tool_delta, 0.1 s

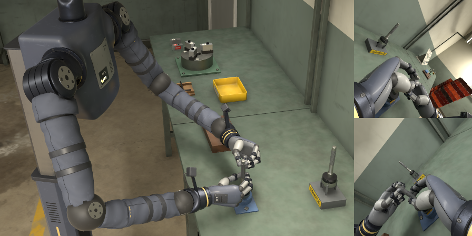R 155 921 1130, 52 8 85, 85 0 -52, 6, tips 14 38 123, 22 59 125, 6 59 126, -10 43 56, -22 42 51. L 161 877 1135, -26 4 -97, -97 0 26, 6, tips 16 -35 124, 23 -56 125, 9 -56 124, -10 -43 56, -22 -42 51. Base. Camera 1023, -3 53 85, 100 5 0

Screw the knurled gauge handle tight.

R499502497497500500494t505533483i498483493m499480488r500499500l500500500 L501500498497500500494t507463481i497516493m496515492r500501500l501500500 B500500500
